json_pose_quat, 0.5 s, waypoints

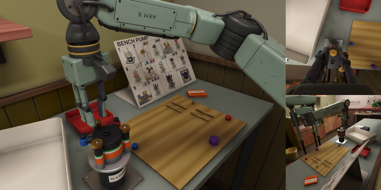R 615 320 974, 0 0 -100, 44 -90 -1, 29. Base. Camera 200 349 1237, 83 -31 -47, -36 -93 -2
{"arm": {"position": [0.615, 0.320, 0.974], "rotation": [0.003, -0.975, -0.223, 0.001], "gripper": 0.029}, "base": [0.000, 0.000, 0.000]}

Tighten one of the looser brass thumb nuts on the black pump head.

{"arm": {"position": [0.616, 0.320, 0.961], "rotation": [0.003, -0.826, -0.564, -0.001]}}
